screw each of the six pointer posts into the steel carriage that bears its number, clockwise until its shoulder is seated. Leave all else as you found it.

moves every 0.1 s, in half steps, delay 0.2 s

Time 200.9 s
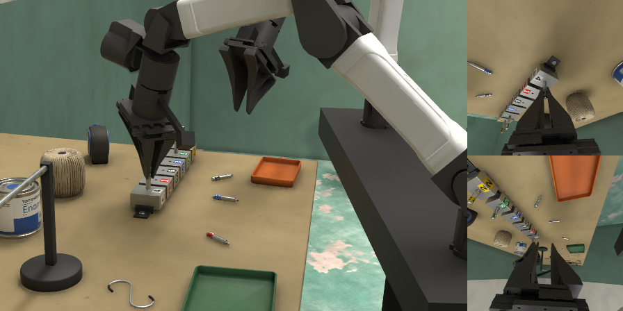C518 R508579556468579448583497444024 L470598520486595526407496464009

L498502504504396500500
L504496511507382499500
L505490513509378500500
L503486508511376500500
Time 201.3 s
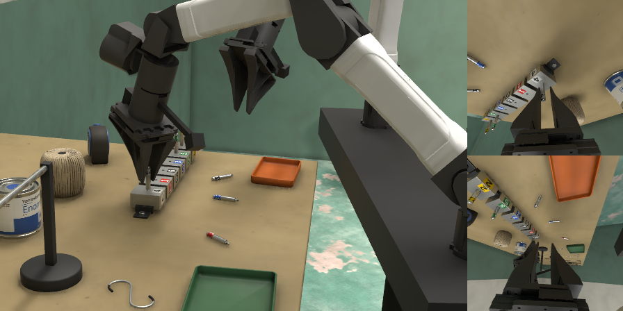C518 R508579556468579448583497444024 L470599520474595516439497421018

L499484502511380500500
L499484502509400500482
L498486506504474502500
L494498508501556503500
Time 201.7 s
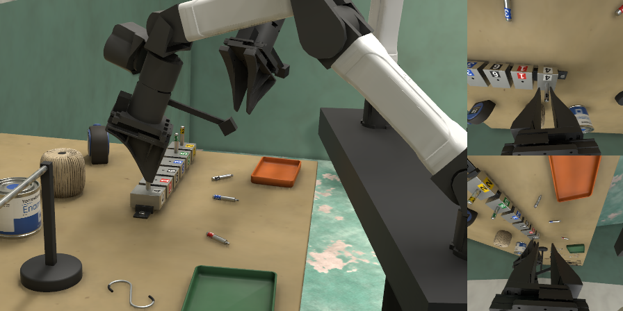C518 R508579556468579448583497444024 L471598520470595498514502401010

L491498505498604506500
L488498503498618506500
L489496504498622506500
L489492506497624507500
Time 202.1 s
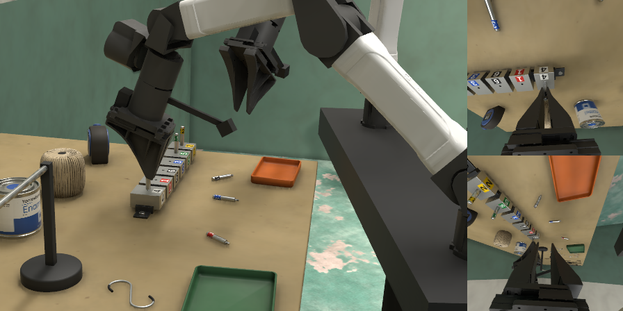C518 R508579556468579448583497444024 L470598519472595510460498408007

L491490507494622508500
L489490504494602508511
L488492502497530507500
L491498500500448504500
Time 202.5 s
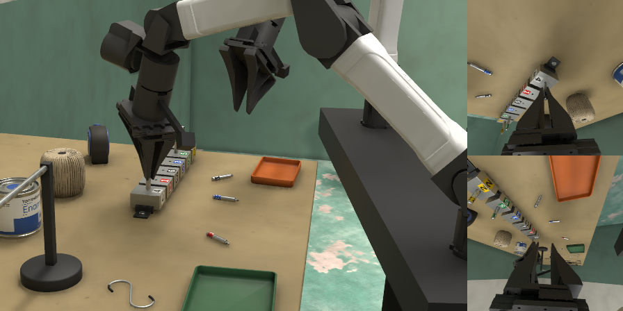C518 R508579556468579448583497444024 L470598519486596526407496463011

L497500507506396501500
L503496512509380500500
L504486511509376500500
L501478507511376500500
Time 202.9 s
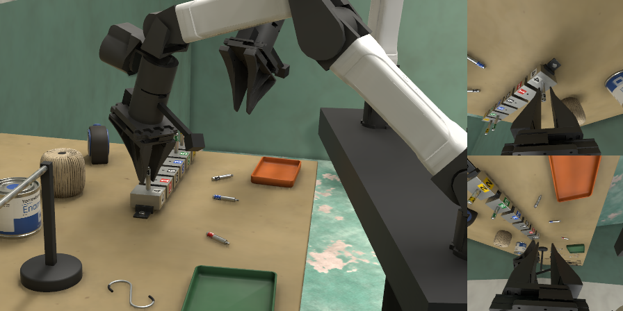C518 R508579556468579448583497444024 L470600520475595517439498421018

L498476504510380502500
L496476505509398504482
L495484507505474504500
L498494506498556504500
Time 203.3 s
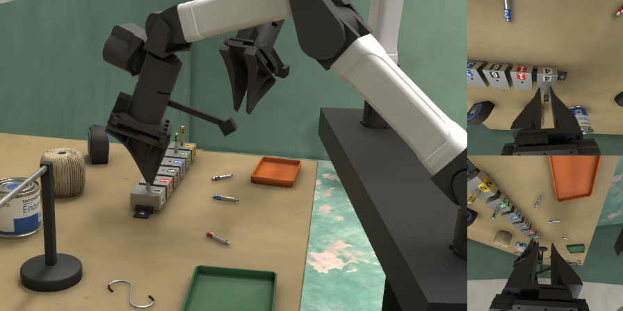C518 R508579556468579448583497444024 L471598520470595497519503402009

L493496506498606506500
L491494500496620505500
L493492506496626505500
L493488506495626507500
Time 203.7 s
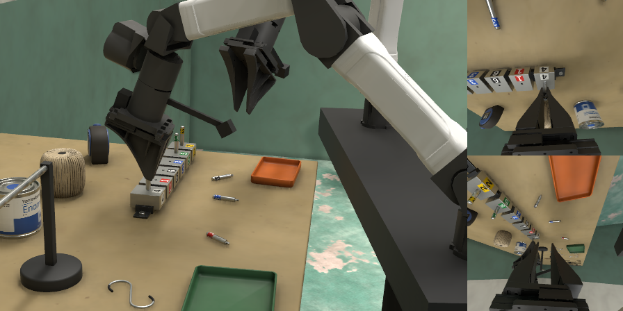C518 R508579556468579448583497444024 L470598520473595513451498413007

L493486506495622507500
L494486504494606508511
L491490500497528507500
L492494499500446504500
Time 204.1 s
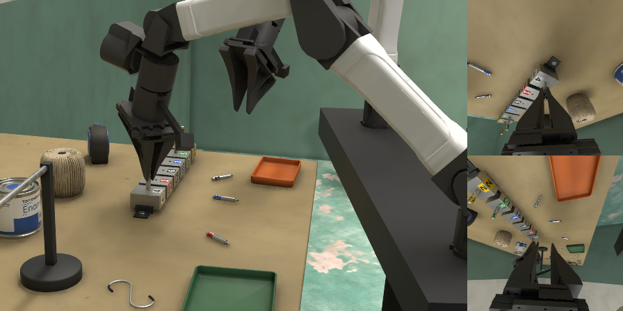C518 R508579556468579448583497444024 L470598520486595526406495467018

L499496506504396500500
L508496512507380499500
L506488511509374500500
L504484506511374500500
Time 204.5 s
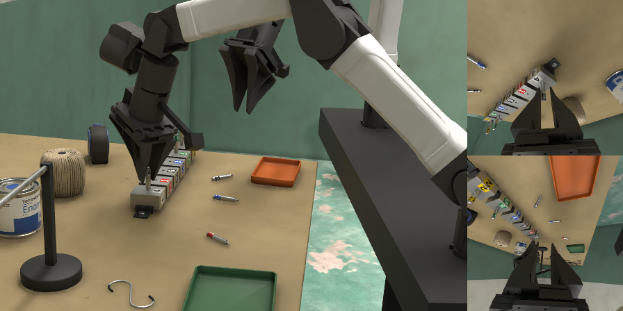C518 R508579556468579448583497444024 L470599520474595516439497421018

L499482502511378500500
L497480501511390500500
L496482505507428503500
hold
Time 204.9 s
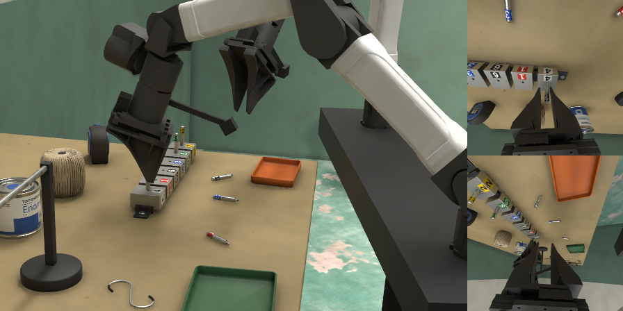C518 R508579556468579448583497444024 L471598520470595499516503401018

hold
hold
L496500494496542500482
L491502490493586501500
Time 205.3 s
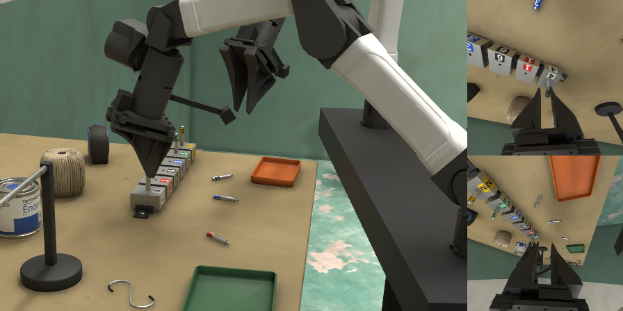C518 R508579556468579448583497444024 L470597521469595496529505404018

L493504495492616503500
L490502502495624507500
L492500503495626507500
L491496505495626507500
